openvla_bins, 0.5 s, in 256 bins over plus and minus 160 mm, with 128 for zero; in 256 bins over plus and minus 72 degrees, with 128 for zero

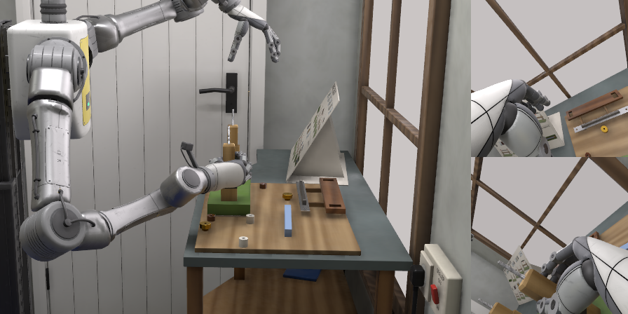R -11 8 1812, 2 -23 97, 100 4 -1, 23, tips 14 25 134, 30 63 135, 8 65 135, -11 72 131. L 49 -275 1934, -1 97 25, -99 2 -15, 104, tips 9 10 133, 25 -112 135, 6 -113 135, -11 -113 131. Camera 609, 1 -97 -25

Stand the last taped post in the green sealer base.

131 131 128 128 128 128 22 129 128 127 128 129 129 128 128 128 128 127 127 128 128 128 128 128 128 255 128 128 128 128 128 128 128 128 128 128 128 128
